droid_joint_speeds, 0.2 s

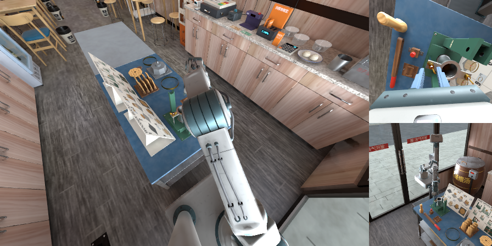R joints -87 52 -33 67 29 68 118, 280 602 971, -1 1 -100, -90 -43 1, 30. Torso joints 537. Base. Head 56 59. Camera -39 207 1533, 29 43 -85, 83 -56 0

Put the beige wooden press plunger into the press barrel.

[0.15, -0.07, 0.05, -0.09, -0.11, 0.13, -0.99, 0.69, -0.002, 0.000, 0.000, 0.00, 0.00, 0.00]
